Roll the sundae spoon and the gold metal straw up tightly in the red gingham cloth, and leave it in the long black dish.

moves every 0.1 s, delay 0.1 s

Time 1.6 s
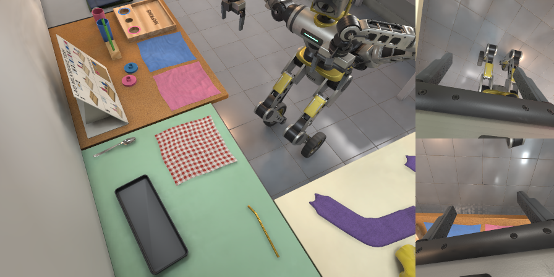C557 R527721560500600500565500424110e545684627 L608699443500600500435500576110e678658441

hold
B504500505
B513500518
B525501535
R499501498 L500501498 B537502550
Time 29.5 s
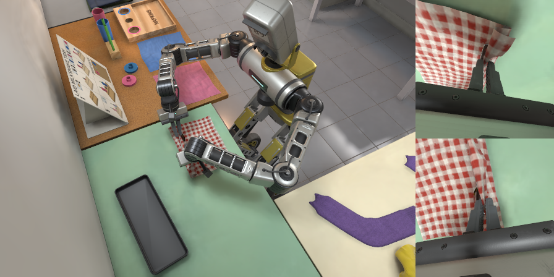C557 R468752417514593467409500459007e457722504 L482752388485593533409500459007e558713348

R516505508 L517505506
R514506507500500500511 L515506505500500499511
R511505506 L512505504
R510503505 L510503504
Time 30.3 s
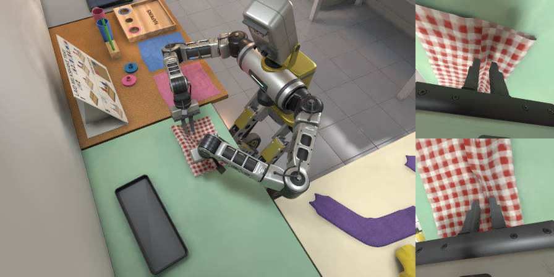C557 R479754423514593467409500460018e458724509 L493755392486593533409500459018e566715345

hold
hold
R505493501 L504492503
R511486503500500500512 L510485506500500500512
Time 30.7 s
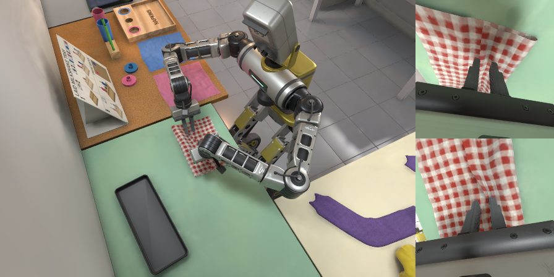C557 R479754423515593467409500460018e458724509 L493754392486593533409501459018e566715345

R522484508 L521485510
R531488513 L531489514
R535492515 L535492516
R535496515e499494500 L534495515
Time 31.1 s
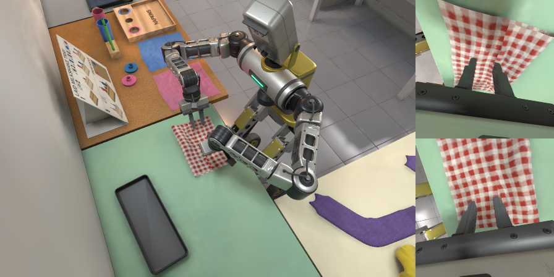C557 R490748427514593467409500460030e457721508 L503748397486593533409500459030e571713344

R528498512 L527497512
R518498508 L518498508
R509499504 L509499504
hold
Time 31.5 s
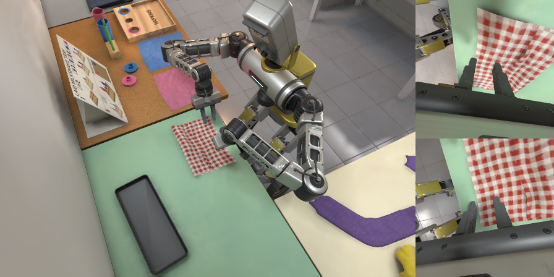C557 R500747432514593467409500460030e457719508 L514747402486593533409500459030e578712342

hold
hold
R499507499 L499508500
R498515499 L498515499e503503499
R497520499 L498520499
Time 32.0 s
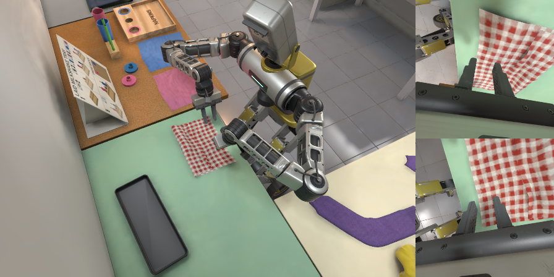C557 R501748432515593467409500459030e457720508 L514748402486593533409500459030e578713342

R498520499 L499520499
R498518500 L499519500
R499514500500500500495 L499514500500500500495
R499508499 L499508499
